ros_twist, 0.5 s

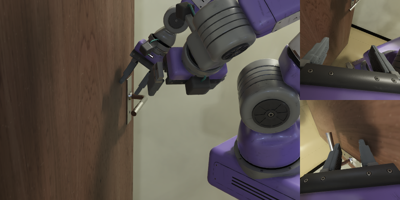R 458 143 1088, 40 36 -84, 73 44 53, 42. L 144 304 1211, 66 -36 -65, -51 -86 -4, 94. Camera -328 851 1477, 65 -65 -38, -70 -71 2

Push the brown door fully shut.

right_twist: {linear: {x: 0.122, y: 0.078, z: 0.000}, angular: {x: -0.01, y: 0.01, z: 0.22}}
right_gripper: {position: 0.042}
left_twist: {linear: {x: 0.000, y: 0.000, z: 0.000}, angular: {x: 0.00, y: 0.00, z: 0.00}}
left_gripper: {position: 0.094}
